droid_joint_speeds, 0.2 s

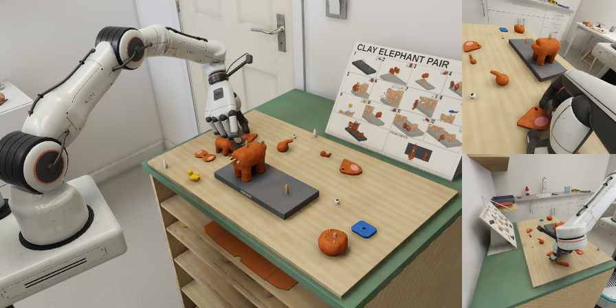R joints -29 61 57 -66 115 134, 678 173 22, 26 -22 -94, -65 -76 0, 35, tips 22 27 164, 22 106 165, 9 62 106, -14 57 94, -31 55 85. Torso joints 486. Base. Camera 74 -935 730, 38 77 -52, 86 -50 -11

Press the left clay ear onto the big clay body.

[0.01, 0.04, 0.00, 0.04, -0.08, 0.06, 0.78, 0.003, 0.013, -0.021, 0.001, -0.013, -0.020, 0.000, 0.000, 0.000, 0.000, 0.000, 0.000, 0.000, 0.000, 0.000, 0.000, 0.000, 0.000, 0.00]
